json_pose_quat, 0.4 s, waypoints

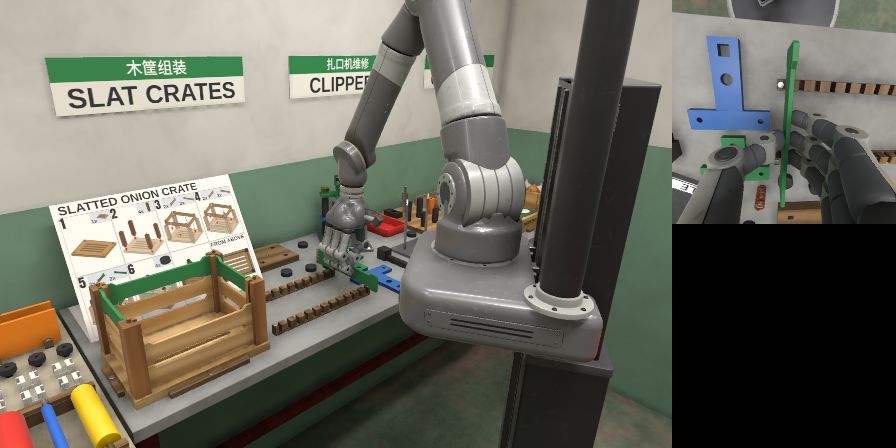R 367 -248 62, 4 6 -100, 51 86 7, 1, tips 0 -10 174, 30 15 178, 0 15 177, -30 14 178. Base. Camera 54 801 570, 29 -89 -34, -95 -31 0
{"arm": {"position": [0.367, -0.248, 0.062], "rotation": [0.012, 0.266, 0.963, 0.033], "gripper": 0.001, "thumb": [0.000, -0.010, 0.174], "index": [0.030, 0.015, 0.178], "middle": [0.000, 0.015, 0.177], "ring": [-0.030, 0.014, 0.178]}, "base": [0.000, 0.000, 0.000]}

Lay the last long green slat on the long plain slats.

{"arm": {"position": [0.406, -0.138, 0.147], "rotation": [0.016, 0.470, 0.882, 0.030], "gripper": 0.000, "thumb": [0.000, 0.001, 0.169], "index": [0.030, 0.009, 0.175], "middle": [0.000, 0.010, 0.175], "ring": [-0.030, 0.007, 0.175]}}
